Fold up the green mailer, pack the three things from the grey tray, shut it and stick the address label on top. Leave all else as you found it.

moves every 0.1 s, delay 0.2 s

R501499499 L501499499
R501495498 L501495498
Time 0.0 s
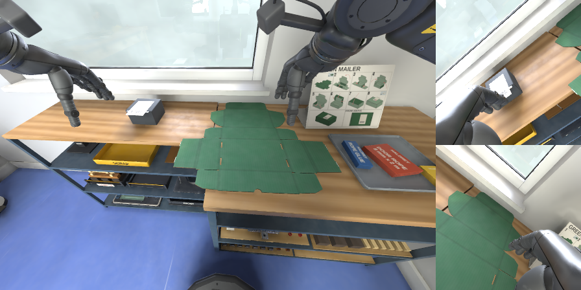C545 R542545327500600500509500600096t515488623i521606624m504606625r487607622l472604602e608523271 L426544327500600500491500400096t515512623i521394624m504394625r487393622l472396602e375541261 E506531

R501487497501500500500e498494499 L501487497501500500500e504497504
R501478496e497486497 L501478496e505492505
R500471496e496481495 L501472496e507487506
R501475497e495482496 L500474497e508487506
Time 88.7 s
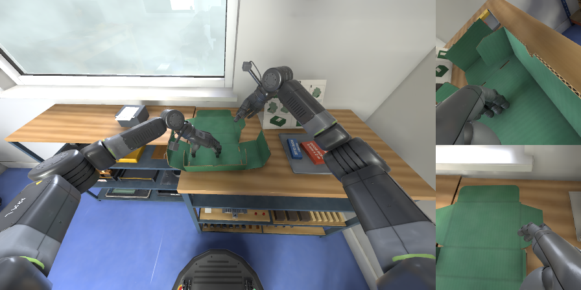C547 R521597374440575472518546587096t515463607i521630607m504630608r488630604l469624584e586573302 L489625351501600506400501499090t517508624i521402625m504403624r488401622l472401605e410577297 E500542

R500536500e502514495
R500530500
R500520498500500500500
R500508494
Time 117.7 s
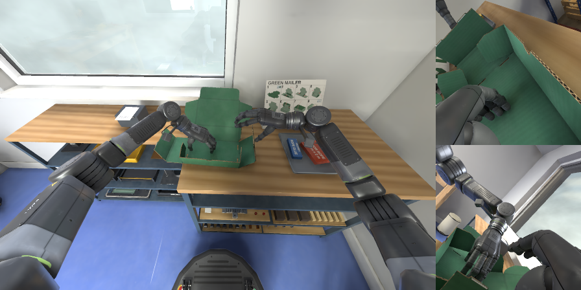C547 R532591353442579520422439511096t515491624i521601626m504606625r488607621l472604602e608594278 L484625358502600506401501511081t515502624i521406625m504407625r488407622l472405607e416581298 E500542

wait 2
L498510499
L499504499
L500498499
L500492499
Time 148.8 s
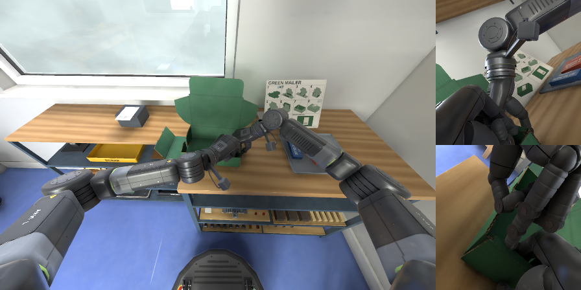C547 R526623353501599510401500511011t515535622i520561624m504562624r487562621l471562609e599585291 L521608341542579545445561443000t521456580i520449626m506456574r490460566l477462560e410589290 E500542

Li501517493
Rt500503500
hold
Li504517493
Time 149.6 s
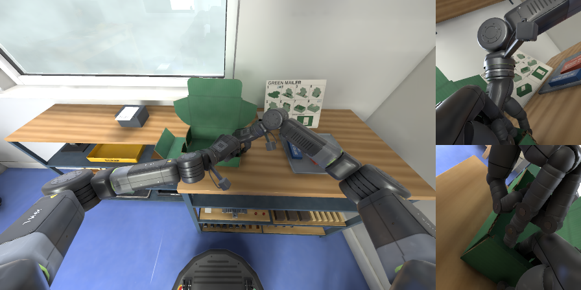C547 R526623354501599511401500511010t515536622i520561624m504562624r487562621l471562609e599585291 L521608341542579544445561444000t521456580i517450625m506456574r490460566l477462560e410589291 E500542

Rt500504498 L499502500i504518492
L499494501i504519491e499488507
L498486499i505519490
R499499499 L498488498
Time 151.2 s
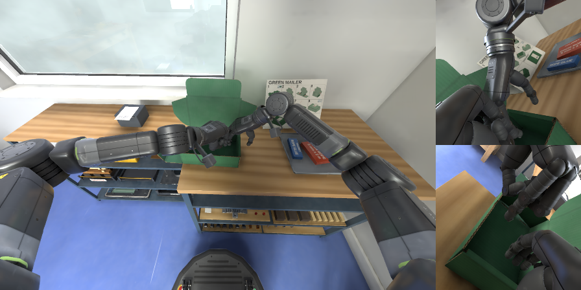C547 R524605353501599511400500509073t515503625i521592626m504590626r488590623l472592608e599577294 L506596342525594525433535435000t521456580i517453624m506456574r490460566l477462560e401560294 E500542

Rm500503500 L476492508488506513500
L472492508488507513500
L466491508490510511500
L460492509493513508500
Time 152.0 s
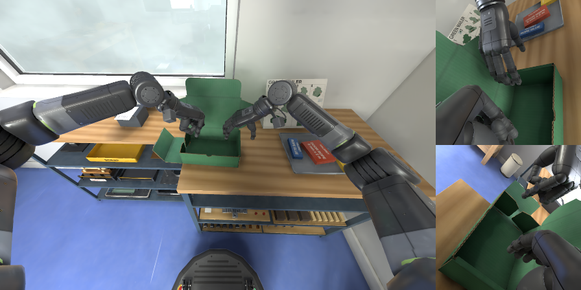C548 R524600353501599511400500508088t515495624i521598626m504598626r488599621l472599605e598574295 L477591348500600500411500455000t521456580i517452624m506456574r490460566l477462560e395547290 E500542

R501499499
hold
hold
hold
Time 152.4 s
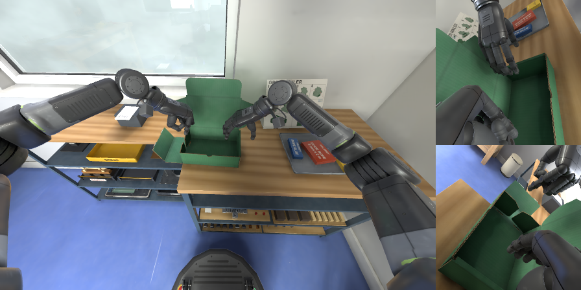C548 R524600353501599510400500508088t515495624i521598626m504598626r488599621l472599605e598574295 L472590349500600500408500461000t521456580i517452624m506456574r490460566l477462560e393549289 E500542

hold
R500499498
hold
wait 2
Lt500500502i500497501
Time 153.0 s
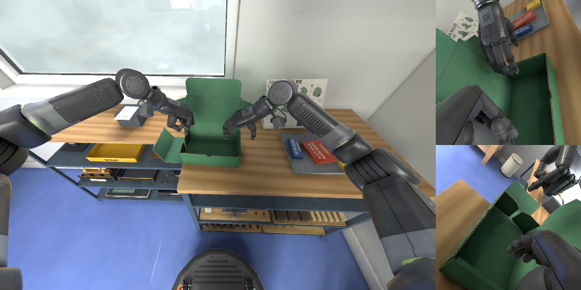C547 R524600353501599511400500508088t515495624i521598626m504598626r488599621l472599605e598574295 L472590349500600500408500461000t521456580i517452624m506456574r490460566l477462560e393549289 E500542

Lt499502518i499482504m500499511r500501505
Lt497519538i500468504m499486534r499499524l501502514
Lt495542541i501450500m498463547r497473550l499490538
Lt495552525i504461498m498443538r496446550l494457547
Lt497537507i503476497m499450517r498436529l493437529
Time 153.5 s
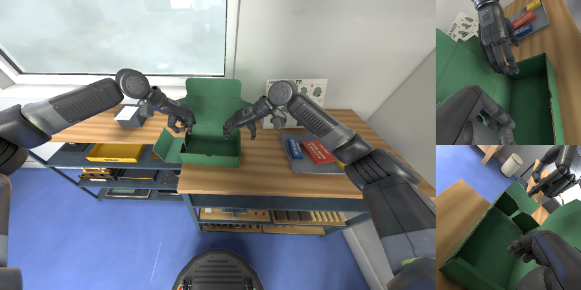C548 R524600353501599510400500508088t515495624i521598626m504598626r488599621l472599605e598574295 L472590349500600500408500461023t518472617i517424629m505445608r489458593l478464576e393549289 E500542

Lt499519498i503487497l495446505
Lt500508498m500489499r501483498l500477495
Lr500494499l501490495
hold
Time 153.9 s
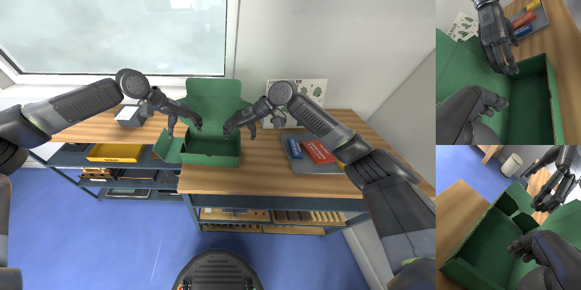C548 R524600353501599511400500508088t515495624i521598626m504598626r488599621l472599605e598574295 L472590349500600500408500461096t515511623i521397625m504394625r487396622l472402606e393549289 E500542

hold
R482500501499500501500 L496497502502505498500t500497501i500503501m500504500r500503500l500505502
R465502503497500501500 L492495504504509495500t500491501i500508500m500509500r500509500l500509505
R457509504496500501500 L489495506504511493500t500489501i500511500m500512500r500511500l500507504e496506496
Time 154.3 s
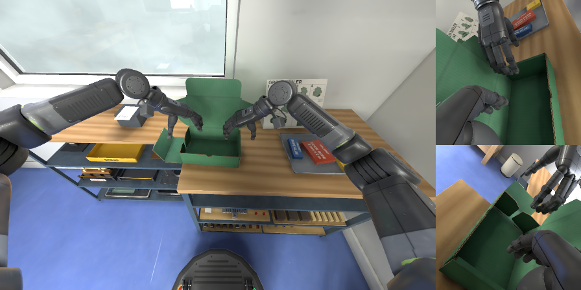C547 R522600354500600510400499509088t515495624i521598626m504598626r488599621l472599605e596574296 L472590350501600501407501463096t515512623i521397625m504394625r487394622l472398603e393549289 E500542

R461517503497500501500 L489495506504512493500t500489500i500510499m500512500r500511499l500505502
R476528501 L490494506504512494500t500488500i500510500m500512500r500511500l500508503
R491539500 L491495506504511494500t500487500i500513500m500512500r500511500l500512502
R499543500 L489495507505510493500t500486500i500513500m500512500r500512500l500512500
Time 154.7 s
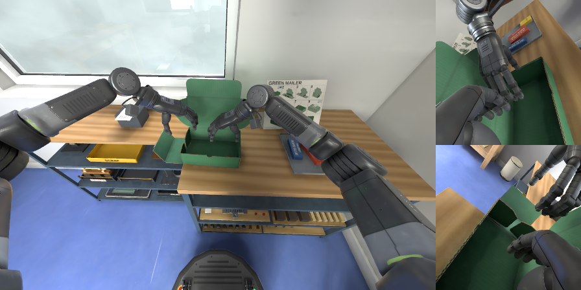C547 R507608355499600505400499508088t515495624i521598626m504598626r488599621l472599605e586577300 L468589353511599506403512479073t515498624i521410625m504409625r487408621l473410609e392553287 E500542

R501541499 L485497507505510492500t500488500i500511500m500512500r500512500
R506526498 L479500506504508490500t500489500i500505500m500511500r500512500l500507499
R512510497 L475502505503506489500t500498500i500505500m500505500r500505500
R516500498 L471505504503503488500t500498500m500503500r500504500
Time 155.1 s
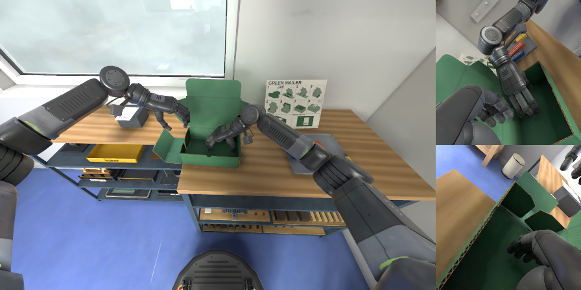C547 R507624355499600505400499508088t515495624i521598626m504598626r488599621l472599605e584585297 L462588356524597510403524494043t515483624i521424625m504424625r487423622l473422609e391558286 E500542

R516499498 L468508503502501487500i500501500
R516499498 L466511502501498487500t500492499i500504500m500503500
R514499498 L466512502501497487500t499500500i500501500m501500500e491513487
R507499499500498500500 L465512501501496487500t500493499i500504499m500502499
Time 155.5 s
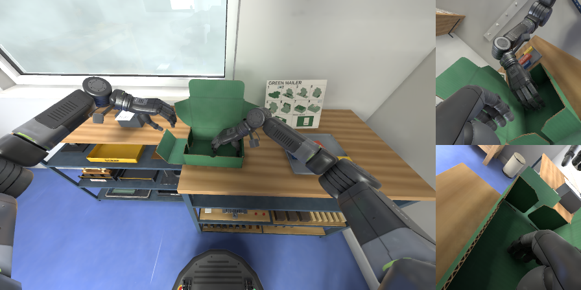C547 R513625355499600506400498508087t515496624i521598626m504598626r488599621l472599605e589586295 L449591358541590513409542497038t515480624i521427625m504427625r487427622l473425609e387565281 E500542

R498500500499496500500 L467511501500496488500t500501500i500499500m500499500
R495503501 L480507500500497493500
R497507501500499500500e496500502 L493502500
R500511500m500501500 L501499499500500500500
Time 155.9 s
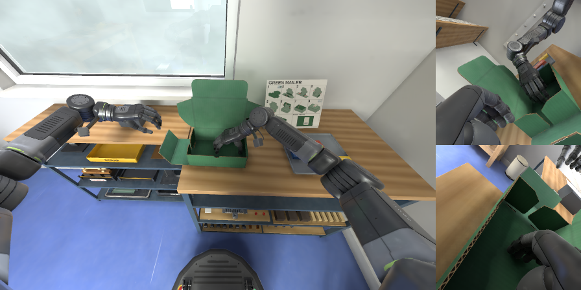C547 R514625355499600505400498505088t515495624i521598626m504598625r488599621l472599605e589585296 L437595359554582516417556493034t515477624i521429625m504428625r487427622l473425609e385569277 E500542

R502514499
R502515499t500502501m500504500
Rt500503501
Rm499505501
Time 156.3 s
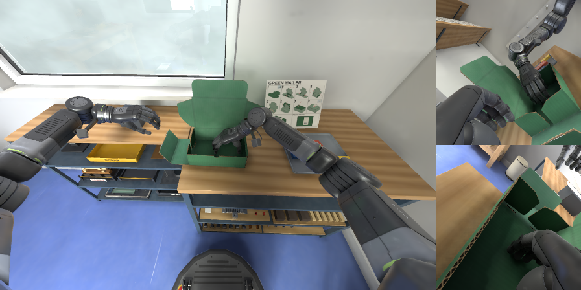C547 R513625356499600506400498505089t515492624i521598626m504595625r488599621l472599605e588585297 L437595359555582516417556493036t515478624i521428625m504427625r487427622l473425609e385570278 E500542

Rt500504502i500501500m499506501
Rt500505502m499507501
hold
Rt500505501m499508501
Rt500501500m499506501 L502499503
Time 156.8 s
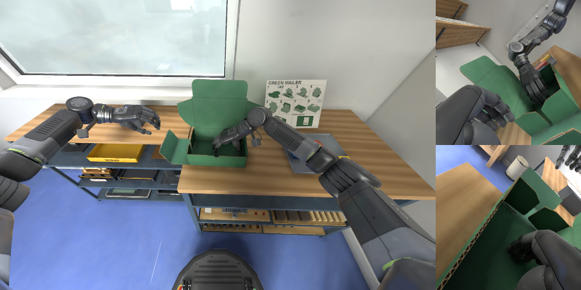C547 R513625356499600506400498505088t515494625i521598626m504595625r488599621l472599605e588585297 L437595359554582516417556493036t515478624i521428625m504427625r487427622l473425609e385570278 E500542

Rt500504501i500498501m500502501
Rt500507502i500496501m500500501
hold
hold
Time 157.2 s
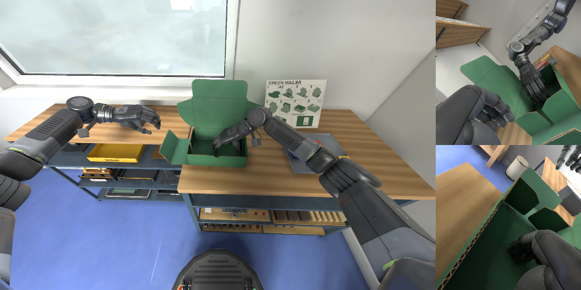C547 R513625356498600507400498505088t515493625i521598626m504595625r488599621l472599605e588585297 L437595360554582516417556493036t515478624i521428625m504427625r487427622l473425609e385570278 E500542

Rt500509502i500496501 L501516500500500495500
L502532500501501491500e511530500
Ri500496500 L502543501501501488500e518541502
Rt500510502 L504542501501500488500e522541503
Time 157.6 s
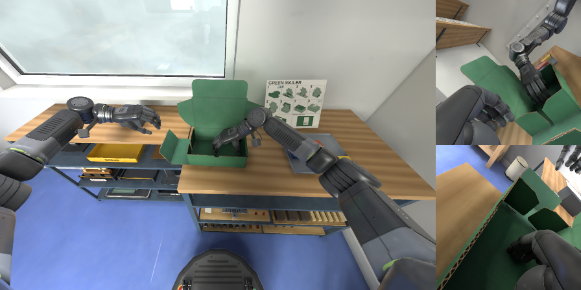C547 R513625356498600507400498505088t515493625i521597626m504595625r488599621l472599605e588585297 L437599360558580516420559493036t515478624i521428625m504427625r487427622l473425609e387575279 E500542

L514543500500501490500e526538503
Rt500509502 L524542499500502492500e528531505
Rt500508502i500497501 L530536498500503495500
Rt500507502i500498501 L529524499500504497500
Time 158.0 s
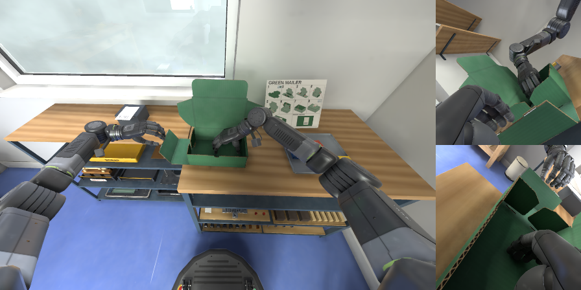C547 R513625356498600507400498505088t515493625i521597626m504595625r488599621l472599605e588585297 L442616359570569516430572495036t515478624i521428625m504427625r487427622l473425609e398591280 E500542

Rt500506501m500501500 L530513499500505499500
L529503499500505500500
Rt500508501i500497500 L522493499
Rt500508502 L512485500500502500500
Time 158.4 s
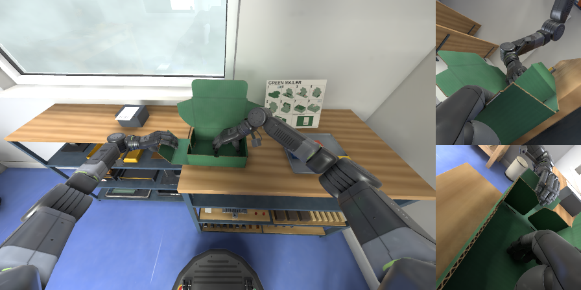C547 R513625356498600506400498505088t515493625i521597626m504595625r488599621l472599605e588585297 L453625359574566512433574499036t515478624i521428625m504427625r487427622l473425609e405595283 E500542

Rt500507502i500498500 L505482500500501499500
Rt500505501 L504481500500501498500t500498500
Rt500504501i500499500m499502501 L503483500500501498500t500497500
L504483500500501497500t500496500
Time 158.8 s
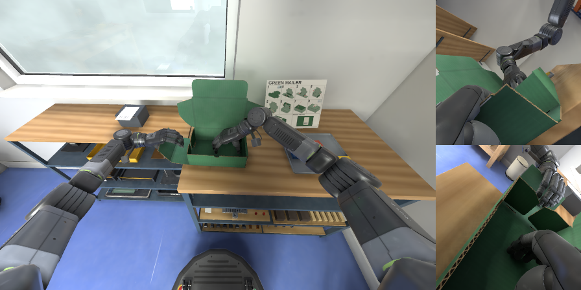C547 R513625356498600506400498505088t515493625i521597626m505595625r488599621l472599605e588585297 L458619358575566509434575501039t515481624i521428625m504427625r487427622l473425609e404594283 E500542

L505483501500501493500
L506482500500501490500t500495500
L509483500500502489500t500494500
Rt500504501 L511485500500502490500e512508503
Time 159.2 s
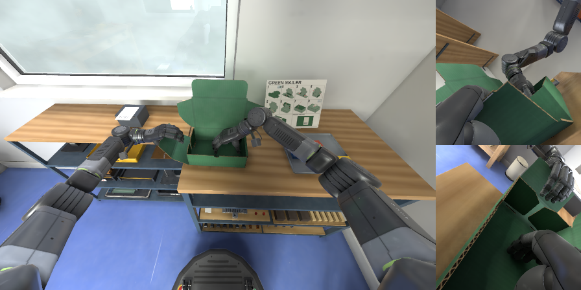C547 R513625356498600506400498505088t515493625i521597625m504595625r488599621l472599605e588585297 L460613358579561508439579502039t515482625i521428625m504427625r487427622l473425609e404594283 E500542

L514489500500502495500t500493499e512508502
L515493499499501500500t500492499e507506500
Rt500503501 L518495499500501504500t500492498
L519497500500500506500t500492498
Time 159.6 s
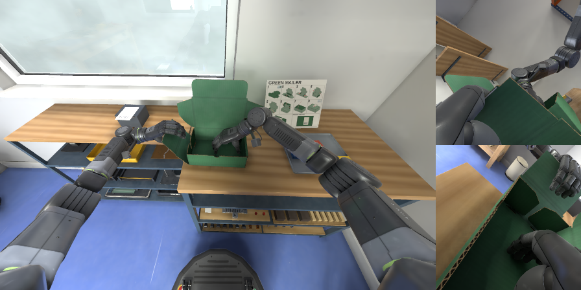C547 R513625356498600506400498505088t515493625i521597625m504595625r488599621l472599605e588585297 L464607358585552506447585503039t515481625i521428625m504427625r487427622l473425609e408597284 E500542

L519499500500500507500
L515500499500500506500
L510500499500500504500l500500501
L505501500t501497500
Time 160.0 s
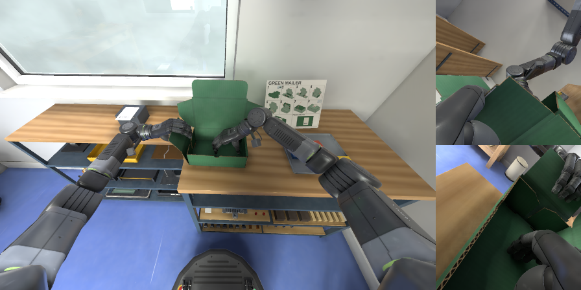C547 R513625356498600506400498505088t515493625i521597625m504595625r488599621l472599605e588585297 L471606357580559506440580504034t515477624i521428625m504427625r487427622l473425609e408597284 E500542

hold
Lt501498500l500501500
Lt501499500
L497499501t501500500
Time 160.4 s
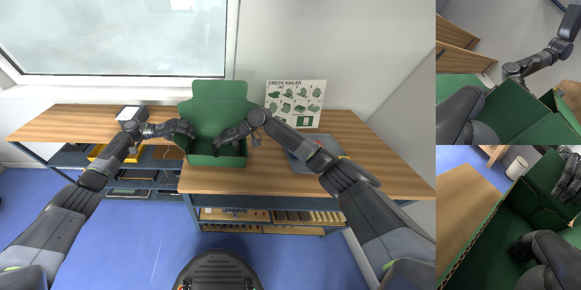C547 R513625356498600506400498505088t515493625i521597625m504595625r488599621l472599605e588585297 L472606357579561507438579504033t515476624i521428625m504427625r487427622l472425610e408597284 E500542

L489496502
L479493503t501501501
L472491503500498500500l500500499
L467491503500496500500
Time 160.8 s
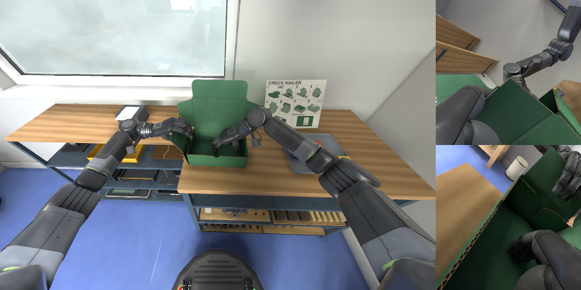C547 R513625356498600506400498505088t515493625i521597625m504595625r488599621l472599605e588585297 L467605358579561506438579504035t515478624i521428625m504427625r487427622l472425610e406595284 E500542

L464492503499494500500e482493492
L462494503499493499500t500501500e482493490
L460496503500493499500e484494490
L459499503500494498500e489494494
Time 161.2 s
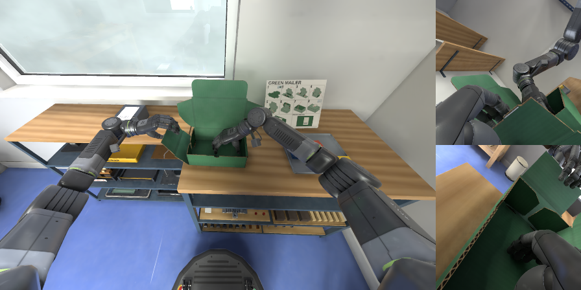C547 R513625356498600506400498505088t515493625i521597625m504595625r488599621l472599605e588585297 L453602359578561512439579499035t516477625i521428625m504427625r487427622l472425609e400593281 E500542

L460502503500496498500e494493500
Ri500500501 L461507503500498498500e500491507
L462514503500500498500e507488515
L472513503500500498500
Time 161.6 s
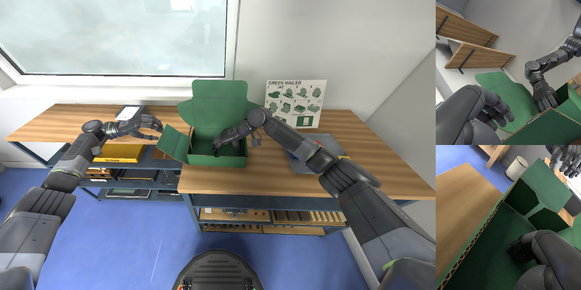C547 R513625356498600507400498505088t515493625i521597626m504595625r488599621l472599605e588585297 L435603360579558517441581495036t515478625i521428625m504427625r487427622l472425609e397590280 E500542

Rt500506501i500498500 L488507502
Rt500509502i500497500m500501501
Rt500510502m500501500
Rt500509502
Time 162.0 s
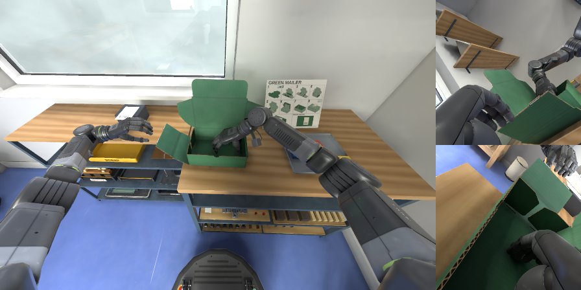C547 R513625356498600506400498505088t515493625i521597626m504595625r488599621l472599605e588585297 L428606360580557518443582495036t515478625i521428625m504427625r487427622l472425609e399587284 E500542

Rt500508501i500497500
Rt500507501i500498500
Rt500506501 L507506500500500499500
Rt500505502i500499501m500502501 L518516499500501497500
Rt500504501 L527520499500501496500
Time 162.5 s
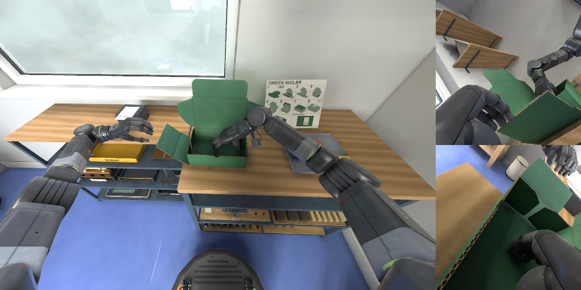C547 R513625356499600506400498505088t515493624i521597625m504595625r488599621l472599605e588585297 L429607360581557518443582495036t515478625i521428625m504427625r487427622l472425609e400587284 E500542

Rt500503501 L531514499500500497500
Rt500504501i500499500 L530503499500500498500
Rt500509501i500497500m500500501 L527492498500502499500
Ri500496500 L527484499500504500500
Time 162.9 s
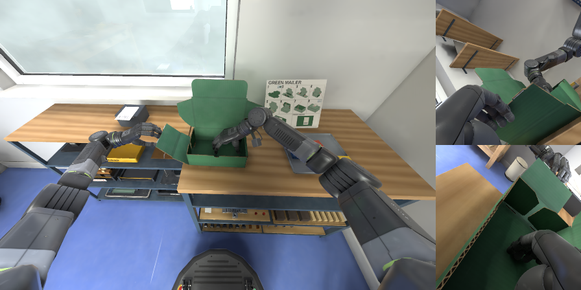C547 R513625356498600506400497505088t515493625i521597626m504595625r488599621l472599605e588585297 L440612360583553517447585496036t515478625i521428625m504427625r487427622l472425609e402594282 E500542

Rt500510502 L530482499500505500500e500500500
Rt500509502i500497501m500501501 L532484499500505500500e503500503
Rt500507502i500499501 L533488499500505500500e507501505
Rt500505501i500499500m500502500 L534492499500506500500e511501506
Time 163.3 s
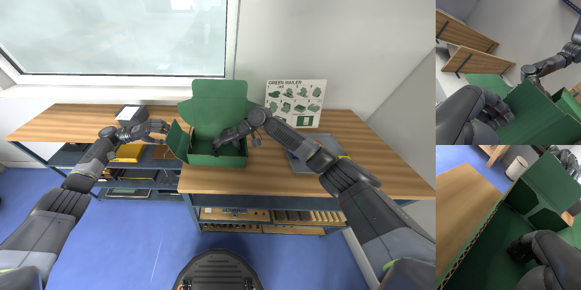C547 R513625356498600506400498505088t515493624i521597626m504595625r488599621l472599605e588585297 L452606359584553512447585499036t515478625i521428625m504427625r487427622l472425609e403595281 E500542

Rt500504501 L534496498500505501500
Rt500506501 L530500499500504503500
L528503499500502504500
Rt500505501 L522505499501500505500i501499500
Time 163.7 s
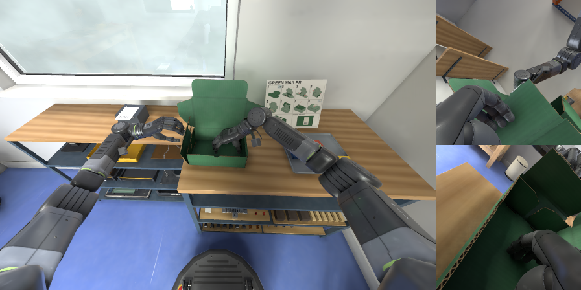C547 R513625356498600506400498505088t515493624i521597625m504595625r488599621l472599605e588585297 L465604358584554506445584503036t515478625i521428625m504427625r487427622l472425609e407596284 E500542

Rt500504501i500500501 L516507499501500506500
Rt500503501m500502501 L510505500501500506500
Li500501500
Rt500503501 L501501500i500502500
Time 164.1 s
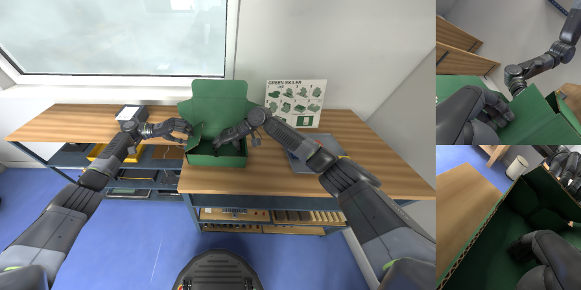C547 R513625356498600506400498505088t515493624i521597626m504596625r488599621l472599605e588585297 L472606357579561506439579504037t515478625i521426625m504427625r487427622l472425609e408597284 E500542

Rt500507501i500498499m499500500
Rt500511502i500496500
Rt500513502i500495500m500499500 Li500503500
Rt501511502i500496501m500500501 L501500501500500504500
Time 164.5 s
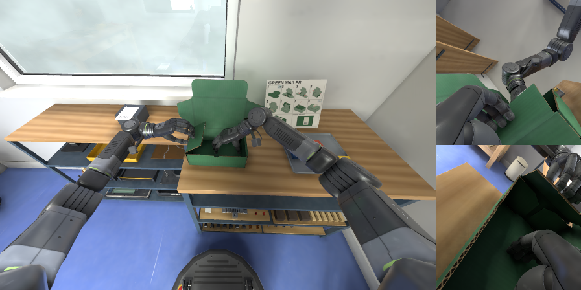C547 R513625356498600506400498505088t514493624i521597626m504596625r488599621l472599605e588585297 L472606357579561506439579504037t515478625i521426626m504427625r487427622l472425609e408597284 E500542

Rt501508502i500497501 L502500501500500509500
Rt501506501i500498500m500501500 L504501501500500514500i500503499
Rt500505501i500499500 L505502501501500517500
L506503501501500519500e491483505
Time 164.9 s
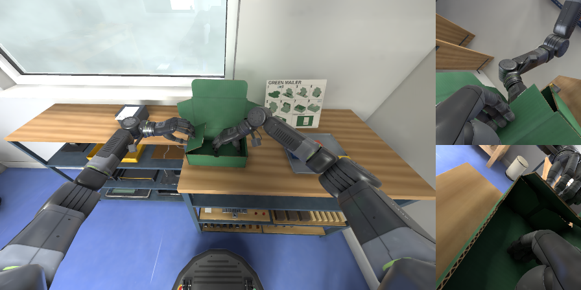C547 R513625356498600506400498505088t515493624i521597626m504596625r488599621l472599605e588585297 L472607357569572506428569505036t515478625i521427626m504427625r487427622l472425609e406594285 E500542

Rm500501501 L507504500501500520500e492481506
Rt500504501m500502501 L506504500501500520500i499503500
Rt500503501i500500501 L506504500502500519500
L506506501502500520500
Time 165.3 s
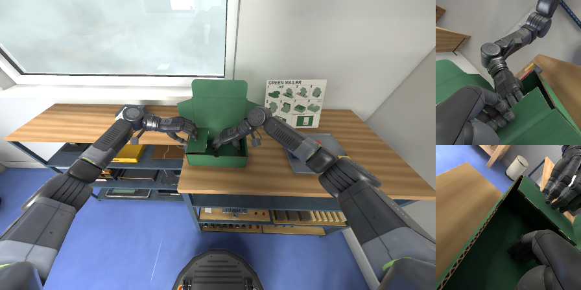C547 R513625356499600506400498505089t515493624i521597625m504596625r488599621l472599605e588585297 L474609357550586507414550505036t515478625i521428625m504427625r487427622l472425609e404587288 E500542

Rt500502501 L506506501501500520500
Rt501505501i500499500m500501501 L506508501501500519500
Rt501510502i500496500m500499501 L506510500501500520500
Rt501513502i500494500 L506512500501500520500i501500500
